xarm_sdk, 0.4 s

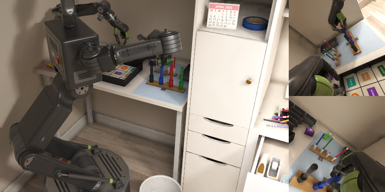R 491 -33 142, 0 0 -100, 86 51 0, 7, tips 15 35 124, 24 56 125, 6 57 125, -10 43 56, -22 42 51. L 376 222 193, 0 -1 -100, -71 70 -1, 7, tips 15 -31 125, 15 -63 125, 6 -43 75, -10 -40 66, -22 -39 60. Base. Camera -401 -1419 1006, 41 73 -55, 87 -49 0
right.set_servo_cartesian([490.9, -33.2, 141.5, 180.0, -0.1, 120.4])
right.set_gripper_position(59)
right.move_thumb(15.0, 35.1, 123.9)
right.move_index(24.0, 56.5, 125.1)
right.move_middle(5.6, 57.0, 124.7)
right.move_ring(-10.5, 43.0, 56.0)
right.move_little(-22.1, 41.9, 50.7)
left.set_servo_cartesian([376.0, 222.1, 193.1, -179.7, -0.6, -134.6])
left.set_gripper_position(65)
left.move_thumb(15.1, -31.0, 124.6)
left.move_index(15.2, -63.2, 125.3)
left.move_middle(6.5, -43.5, 74.6)
left.move_ring(-9.7, -40.4, 66.4)
left.move_little(-21.6, -39.4, 59.9)
base.move(0.0, 0.0, 0.0)

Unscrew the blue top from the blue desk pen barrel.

right.set_servo_cartesian([490.8, -32.2, 141.5, 180.0, -0.1, 116.6])
right.set_gripper_position(0)
right.move_thumb(14.9, 40.1, 122.9)
right.move_index(23.5, 54.0, 124.6)
right.move_middle(5.6, 55.0, 124.2)
right.move_ring(-10.7, 43.2, 56.0)
right.move_little(-21.5, 41.5, 50.9)
left.set_servo_cartesian([376.1, 222.1, 193.1, -179.7, -0.5, -134.6])
left.set_gripper_position(68)
left.move_thumb(14.4, -30.6, 124.7)
left.move_index(14.8, -63.5, 125.4)
left.move_middle(6.4, -43.5, 74.9)
left.move_ring(-9.7, -40.5, 66.7)
left.move_little(-20.5, -39.4, 59.5)
base.move(0.1, 0.1, 0.0)
